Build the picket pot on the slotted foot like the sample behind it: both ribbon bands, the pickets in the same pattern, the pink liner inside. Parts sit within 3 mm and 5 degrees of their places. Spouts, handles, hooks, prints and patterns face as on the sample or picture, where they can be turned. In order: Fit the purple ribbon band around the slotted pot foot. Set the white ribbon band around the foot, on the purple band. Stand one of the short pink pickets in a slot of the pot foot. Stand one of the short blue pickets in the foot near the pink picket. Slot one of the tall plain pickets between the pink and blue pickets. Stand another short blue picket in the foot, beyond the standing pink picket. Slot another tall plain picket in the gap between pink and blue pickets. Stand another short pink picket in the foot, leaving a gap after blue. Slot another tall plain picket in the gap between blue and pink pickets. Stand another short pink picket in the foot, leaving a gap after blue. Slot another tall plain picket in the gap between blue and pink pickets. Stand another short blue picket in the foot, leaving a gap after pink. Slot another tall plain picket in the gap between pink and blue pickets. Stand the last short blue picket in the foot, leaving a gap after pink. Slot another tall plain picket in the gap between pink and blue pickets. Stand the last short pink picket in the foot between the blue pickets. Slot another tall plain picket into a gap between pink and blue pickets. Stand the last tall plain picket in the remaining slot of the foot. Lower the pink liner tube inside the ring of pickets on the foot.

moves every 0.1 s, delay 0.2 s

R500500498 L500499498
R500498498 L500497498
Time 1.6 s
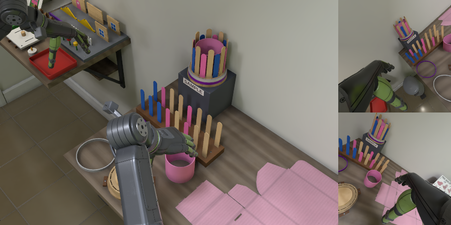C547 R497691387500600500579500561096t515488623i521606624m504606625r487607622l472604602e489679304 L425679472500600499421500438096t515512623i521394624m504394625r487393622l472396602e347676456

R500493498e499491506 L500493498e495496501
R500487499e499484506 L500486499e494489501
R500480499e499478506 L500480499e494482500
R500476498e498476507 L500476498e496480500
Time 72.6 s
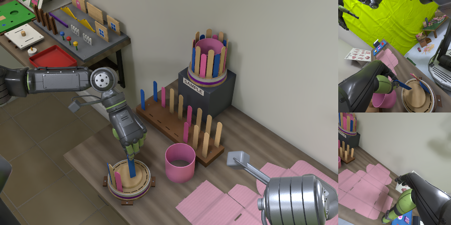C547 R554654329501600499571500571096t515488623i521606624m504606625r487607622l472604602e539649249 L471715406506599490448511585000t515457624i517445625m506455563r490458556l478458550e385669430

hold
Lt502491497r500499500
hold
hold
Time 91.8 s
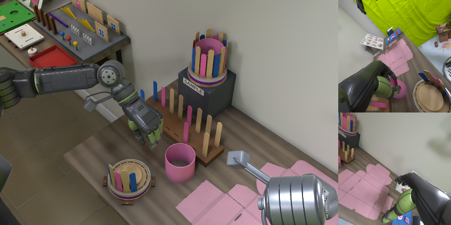C547 R554654329501600499571500571096t515488623i521606624m504606625r487607622l472604602e539649249 L486712418509599495414511549008t515470625i515437626m507456574r490460566l478461560e388672429

L526505527501459499500
L527505527501459499500
L527505527501459500500
L527505528501458500500
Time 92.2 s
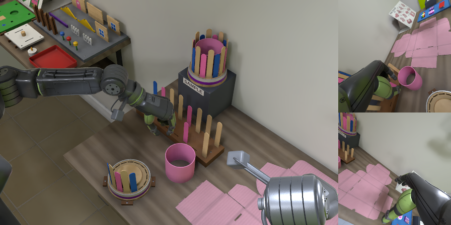C547 R554654329501600500571500571096t515488623i521606624m504606625r487607622l472604602e539649249 L497713430510599501401510492008t515470625i515437626m507456574r490460566l478461560e393671429

L526505527501459500500
L526507527501459500500
L521510521501467500500e540503486
L513515512501479500500e526503489
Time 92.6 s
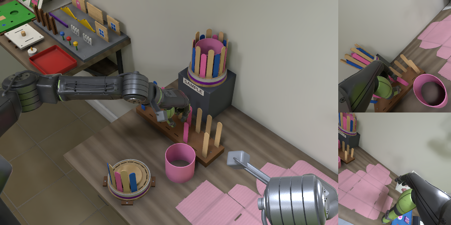C547 R554654329501600499571500571096t515488623i521606624m504606625r487607622l472604602e539649249 L508715442507600506423510437008t515470625i515437626m507456574r490460566l478461560e409673426

L505514506501490500500
hold
hold
hold
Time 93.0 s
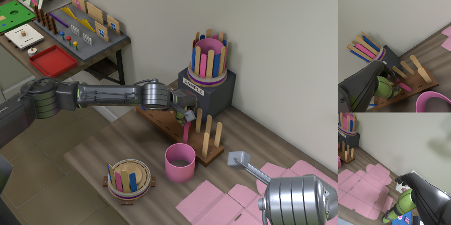C547 R554654329501600500571500571096t515488623i521606624m504606625r487607622l472604602e539649249 L512720446506600508437510423008t515470625i515437626m507456574r490460566l478461560e416674423

hold
hold
L498507500t500494500i501506500
L498512499
L499514499t500494500i501506500
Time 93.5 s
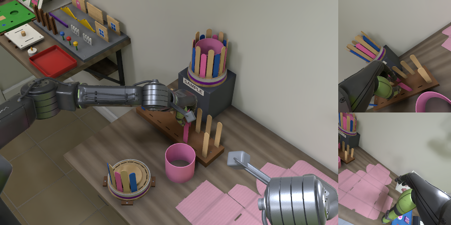C547 R554654329501600500571500571096t515488623i521606624m504606625r487607622l472604602e539649249 L512721446506599508437510423007t515469625i515438626m507456574r490460566l478461560e416675423

L500512499t500495500i501506500
L499509500t500495500i501506500
Lt500495500i501506500
L499501500t500498499i500503499
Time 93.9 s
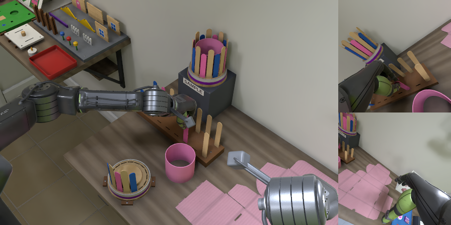C547 R555654329501600500571500571096t515488623i521606624m504606625r487607622l472604602e539649249 L512726446506599508437510423000t515462625i517446626m507456574r490460566l478461560e416677422

L499501500t501494498i501507498m500500499r500500499l500500499
Lt501490496i501511496m500500497r500500497l501500497
Lt501490496
Lt501489496i502511496m500500497r500500497l501499497
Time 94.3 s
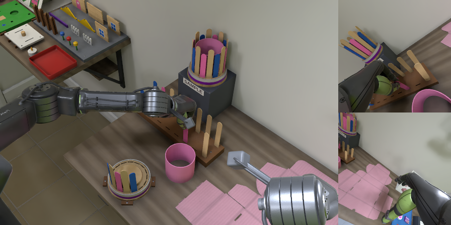C547 R554654329501600500571500571096t515488623i521606624m504606625r487607622l472604602e539649249 L512726446506599508437510423000t515461624i517448626m507456573r490460565l479461559e416677422

Lm500500497r500500497l501499497
Lm500500497r500500497
Lm500500497r500500497l500500498
L499499499m500500497r500500497l500500498
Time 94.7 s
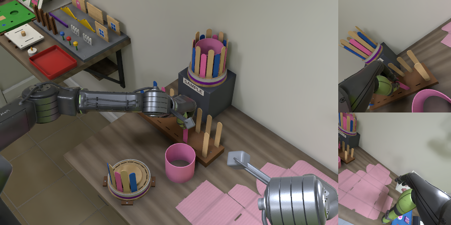C547 R554654329501600500571500571096t515488623i521606624m504606625r487607622l472604602e539649249 L512726446506599508437510423000t515460624i517448626m507456569r491460561l479460555e416677422

L499492499
L498484499500501500500m500500497r499499498l500499498
L491480497500505500500
L481481493500510500500
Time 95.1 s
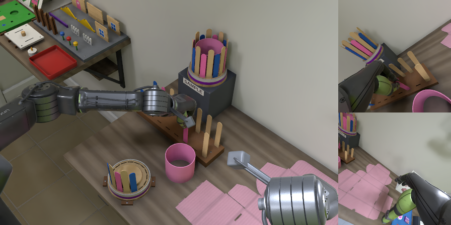C547 R554654329501600500571500571096t515488623i521606624m504606625r487607622l472604602e539649249 L512723446506599508436510423000t515460624i517448626m507456566r490460558l479460553e416676422

L466488487500519499500m500499498r500499499l500499499
L452494480500527499500e438492517
L444498477500532500500
L443498476499533500500r500499499
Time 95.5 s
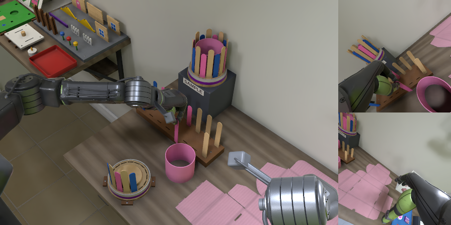C547 R555654329500600500571500571096t515488623i521606624m504606625r487607622l472604602e539649249 L499717440508599507419511442000t515460624i517448626m507455563r490459557l478459551e398673428

L443499475499534500500
L444498475499533500500
L447499474499533500500
L453500473499531500500
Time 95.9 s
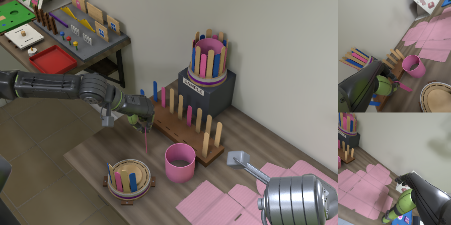C547 R554654329501600500571500571096t515488623i521606624m504606625r487607622l472604602e539649249 L475715430511599503401511487000t515460624i517448626m507455563r490458556l478459551e370668429

L469502472499524500500
L483503473499516501500
L493502479499510501500
L497501486499505500500t502489496r500499500
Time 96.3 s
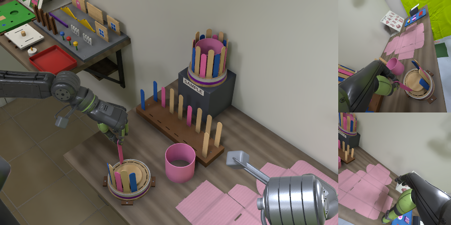C547 R554654329501600500571500571096t515488623i521606624m504606625r487607622l472604602e539649249 L461715418511599498403511522000t515460624i517448626m507455563r490458556l478459551e359665426

L499501493500502500500
L499502498500501500500
hold
hold
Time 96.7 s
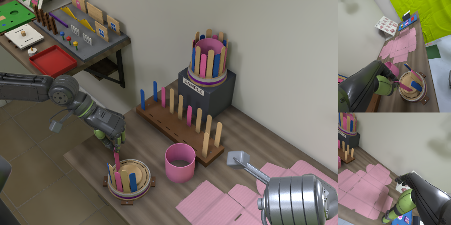C547 R554654329501600500571500571096t515488623i521606624m504606625r487607622l472604602e539649249 L461715414511599498404511527000t515460624i517448626m507455563r490457556l478459551e358665425

hold
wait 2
L492503502500499500500
L486506505500498500500
L486508505500498500500
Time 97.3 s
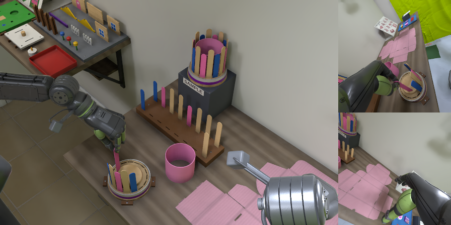C547 R554654329501600500571500571096t515488623i521606624m504606625r487607622l472604602e539649249 L460716415511599497404511526000t515460624i517448626m507455563r490457556l478459551e357665425

L491508503
L495505502t503490497
hold
hold
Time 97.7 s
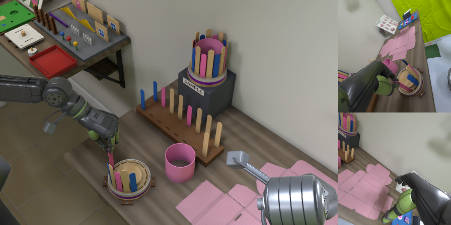C547 R554654329501600500571500571096t515488623i521606624m504606625r487607622l472604602e539649249 L455719416511599497404511525000t515460624i517448626m507455563r490457556l478459551e353665424

L500501499
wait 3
L500502500
L501503500
L502505501
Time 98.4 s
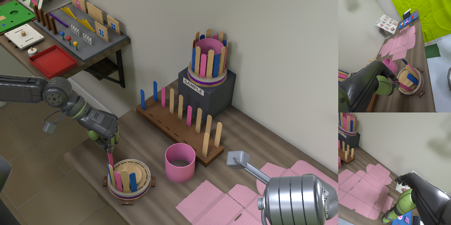C547 R554654329501600500571500571096t515488623i521606624m504606625r487607622l472604602e539649249 L456719416511599497404511525000t516460624i517448626m507455563r490457556l478459551e354665424

L502506501
L501505501
hold
hold
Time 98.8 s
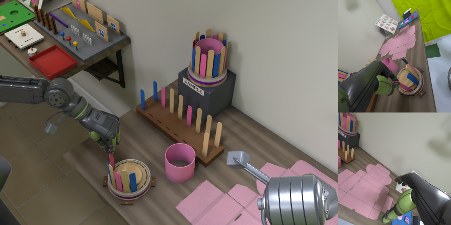C547 R554654329501600500571500571096t515488623i521606624m504606625r487607622l472604602e539649249 L456720417511599497404511525000t516460624i517448626m507455563r490457556l478459551e355665424

hold
L498506499500499499500
L497510498
L497513498
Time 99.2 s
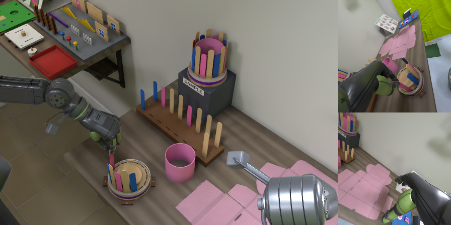C547 R554654329501600500571500571096t515488623i521606624m504606625r487607622l472604602e539649249 L456721417511599497404511524000t516460624i517448626m507455563r490457556l478459551e354666424

L498514499
L499511500
L499508500
L499506500
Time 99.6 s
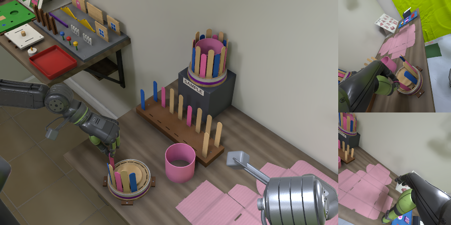C547 R554654329501600500571500571096t515488623i521606624m504606625r487607622l472604602e539649249 L456725417512599497404512524000t516460624i517448626m507455563r490457556l478459551e354667423

L499506500
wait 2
Lt501495498i500505498
Lt499500500i500501500
Lt500502500i500498500
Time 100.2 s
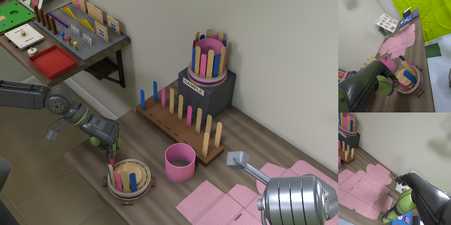C547 R554654329501600500571500571096t515488623i521606624m504606625r487607622l472604602e539649249 L456725417512599497404512524000t516460624i517448626m507455563r490457556l478459551e354667423

Lt500504500i500496500
Lt501510500i499487500m500501503r500501502l500501501
Lt500510500i499489499m500502505r500502504l501503503
Lt500505500i499493499m500502507r500501503l500502505
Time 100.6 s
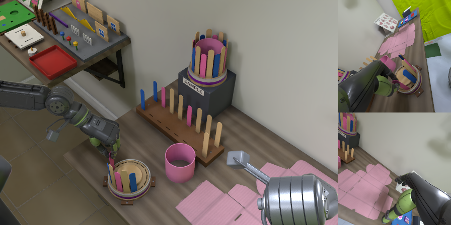C547 R554654329501600500571500571096t515488623i521606624m504606625r487607622l472604602e539649249 L456726417511599497404512524001t516465624i517443626m507455563r490457557l478459551e354667423

Lt499501500i499499500m500500504r500501506l500501503
Lt499499500m500500502l500500502
Lm500500502r500501505l501500502
L500494499r500500502
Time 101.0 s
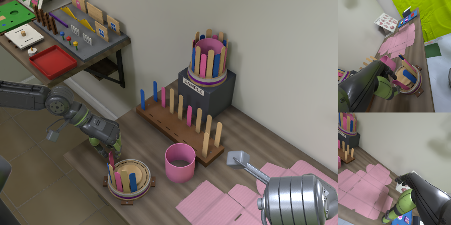C547 R554654329501600500571500571096t515488623i521606624m504606625r487607622l472604602e539649249 L456726417511599497404512524009t515470624i515436626m507457569r490459563l478461555e354667423

L499485499m500500502r500500502l500500502
L505477501501497500500m500500502l500500502e503490503
L517472503501491500500m500500502
L533476506500485500500m499500502l500500502
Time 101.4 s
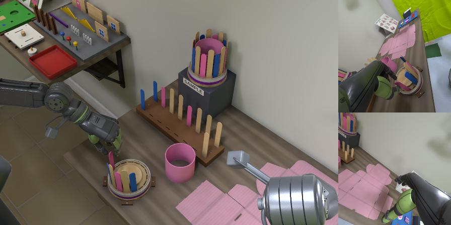C547 R554654329501600500571500571096t515488623i521606624m504606625r487607622l472604602e539649249 L457720417512599498403512522008t515470624i515436626m507457572r490460566l479461558e354665424

L548487508499478500500
L558495510500474500500m500499501
L561497511500472500500m500499501
L561496511500471500500
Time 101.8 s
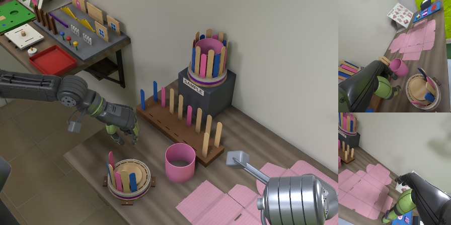C547 R554654329501600499571500571096t515488623i521606624m504606625r487607622l472604602e539649249 L475713421511599501401511494008t515470624i515436626m506457573r490460566l478461560e371667429

L561496511501472500500
L560497511501472500500
L561497511501472500500
L558498510501473500500e572498477
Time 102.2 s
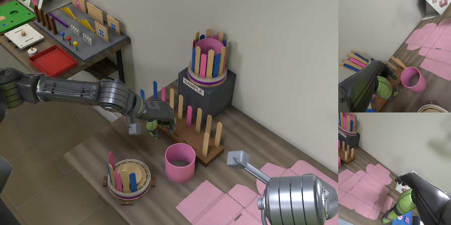C547 R554654329501600499571500571096t515488623i521606624m504606625r487607622l472604602e539649249 L502712426509599505412510454008t515470624i515436626m506456574r490460566l478461560e400672428

L554499509500474500500e567493472
L542504507500480500500
L524513504501488500500
L509514502
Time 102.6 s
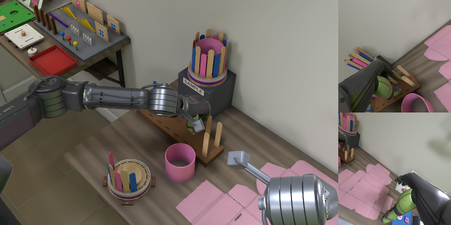C547 R555654329501600500571500571096t515488623i521606624m504606625r487607622l472604602e539649249 L524711430506600507433510426008t515470624i515436626m506456574r490460566l478461560e428670418

L501509501
hold
hold
hold
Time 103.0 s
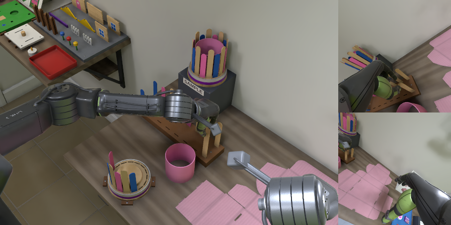C547 R554654329501600500571500571096t515488623i521606624m504606625r487607622l472604602e539649249 L527715431506599509437510423008t515470624i515436626m506456574r490460566l478461560e431672415

hold
L498506500t500495500i500506500
L498512499
L499514499500499500500t500495500i501507500
L499513499t500496500i501507500
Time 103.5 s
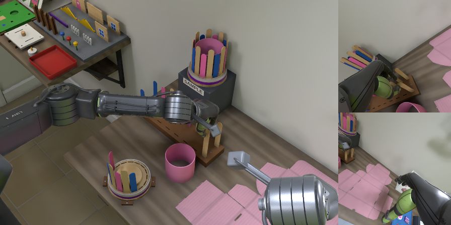C547 R554654329501600500571500571096t515488623i521606624m504606625r487607622l472604602e539649249 L526717431506599509437510423003t515467624i516440626m506456574r490460566l478461560e431673415

L499508500t500496500i501506500
L499504500t500496500i501506499
Lt500495500
Lt500499499i500503499
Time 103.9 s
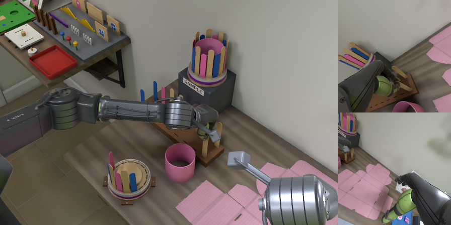C547 R555654329501600500571500571096t515488623i521606624m504606625r487607622l472604602e539649249 L527721431506599509437510423000t515462625i517447626m506456574r490460566l478461560e431675414

Lt501495498i501507498m500500499r500500499l501500499
Lt501491496i502512496m500500497r500500497l501500497
Lt501490497
Lm500500497r500500497l501500497
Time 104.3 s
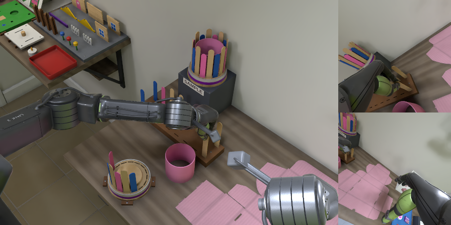C547 R555654329501600500571500571096t515488623i521606624m504606625r487607622l472604602e539649249 L527721431506599509437510423000t515462624i517449625m506456573r490460565l479461559e431675414

Lt501489497m500500497r500500497l501500497
Li501509497m500500497
L499499500t501490497m500500497r500500497l500500498
L499492500m500500497r500500497l500500498
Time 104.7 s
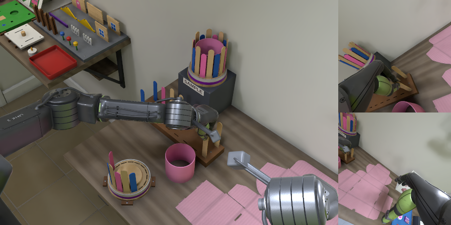C547 R554654329501600500571500571096t515488623i521606624m504606625r487607622l472604602e539649249 L527721431506599509437510423000t515462624i517450625m506456569r491460562l480461555e431675414

L499483500
L498472500m500500497r499499497l500499498
L497463500e499480506
L491454498500502500500e495476510
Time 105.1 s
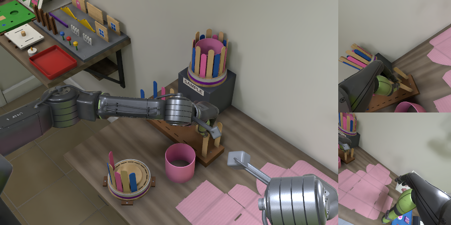C547 R555654329501600500571500571096t515488623i521606624m504606625r487607622l472604602e539649249 L527714431506599509437510423000t515462624i517450625m506456566r491460558l479461553e431672415

L482450495500505500500m500499498r500499499l500499499e487478514
L464465490499513501500e468488522
L448484486498520502500e448499527
L438497484498523503500r500498499l500499499e437504526
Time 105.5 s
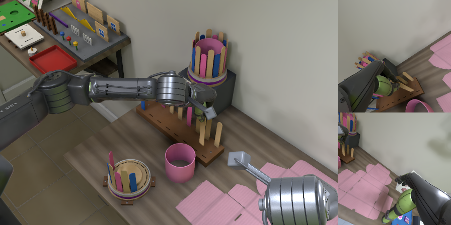C547 R555654329500600500571500571096t515488623i521606624m504606625r487607622l472604602e539649249 L519695428506599508430510429000t515462624i517450625m506455563r490459557l478459551e424664421

R498500500500500500500 L437502483498524503500e436504520
L439508481498524503500e437504514
L442513481499523503500
R499501500 L445522480499520502500
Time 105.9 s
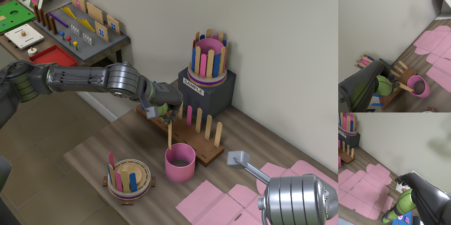C547 R554654329500600500571500571096t515488623i521606624m504606625r487607622l472604602e539649249 L494695421505600504410506456000t515462624i517450625m506455563r490457556l478458550e398665430

L450529481498518502500
L459530484499515502500
L470524488499510502500
L483518492499506501500
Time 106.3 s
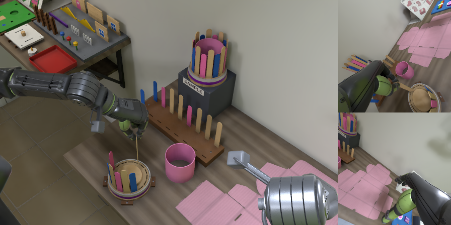C547 R554654329500600500571500571096t515488623i521606624m504606625r487607622l472604602e539649249 L473705413503600503402504481000t515462624i517450625m506455563r490457556l478458550e375668429

L492513496t502489496
L497508499
hold
hold
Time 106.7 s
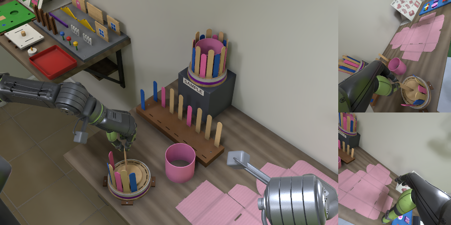C547 R554654329500600500571500571096t515488623i521606624m504606625r487607622l472604602e539649249 L468710411503600502401503487000t515462624i517450625m506455563r490457556l478458550e370669428

hold
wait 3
L493502499
L486503500500500501500
L483503500
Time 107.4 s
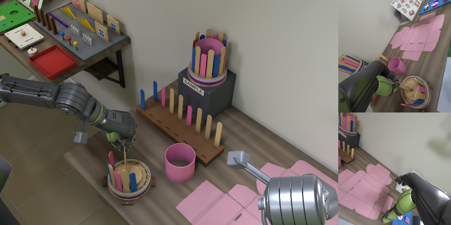C547 R554654329500600500571500571096t515488623i521606624m504606625r487607622l472604602e539649249 L468711411502600502401503487000t515462624i517450625m506455563r490457556l478458550e369669428

L484503500
L486504500
L487504500
L489503500
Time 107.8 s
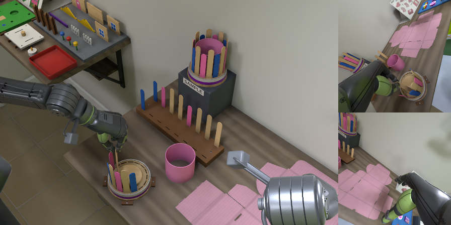C547 R554654329500600500571500571096t515488623i521606624m504606625r487607622l472604602e539649249 L462712411502600502401502487000t515462624i517450625m506455563r490457556l478458550e364668427

L491503500500500501500
L494503500
L496503500
L498502500
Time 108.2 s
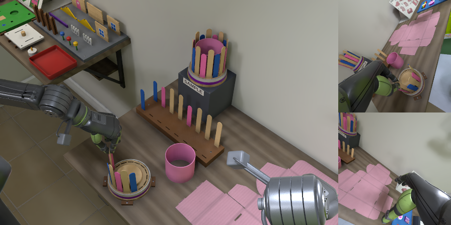C547 R554654329500600500571500571096t515488623i521606624m504606625r487607622l472604602e539649249 L457713411501600501401501487000t515462624i517450625m506455563r490457556l478458550e359667425

hold
Li501508497
hold
hold
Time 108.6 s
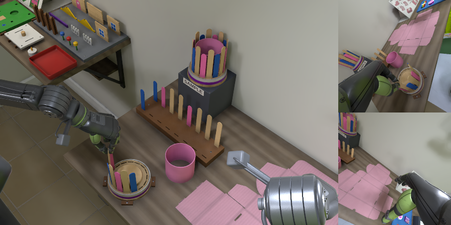C547 R554654329500600500571500571096t515488623i521606624m504606625r487607622l472604602e539649249 L457713411501600502401501487000t515462624i517450625m506455563r490457556l478458550e358667425

hold
L500502499
L501504500
L501506501
L501507501
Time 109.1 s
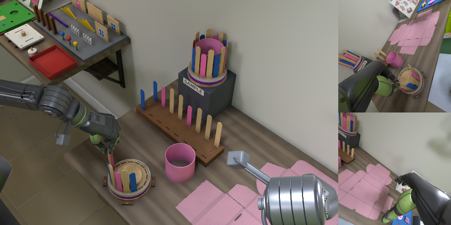C547 R554654329500600500571500571096t515488623i521606624m504606625r487607622l472604602e539649249 L457714411501600502401501487000t515462624i517450625m506455563r490457556l478458550e359667425

hold
L499506500
hold
hold
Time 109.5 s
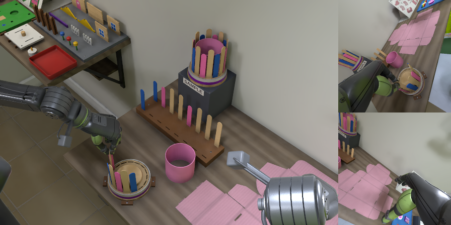C547 R554654329500600500571500571096t515488623i521606624m504606625r487607622l472604602e539649249 L458715412501600502401501487000t515462624i517450625m506455563r490457556l478458550e359668425

L500500500500500501500
L503495499
L510494499499501501500
L517494499
L521496499500501501500t503488496i501506498
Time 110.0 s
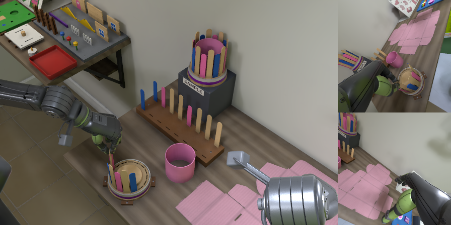C547 R554654329500600500571500571096t515488623i521606624m504606625r487607622l472604602e539649249 L459713411500600501401500487000t515462624i517450625m506455563r490457556l478458550e362668426

L520497499e523499506
L516497499500501501500e520500504
L512497499e514500503
L506499500e507502501
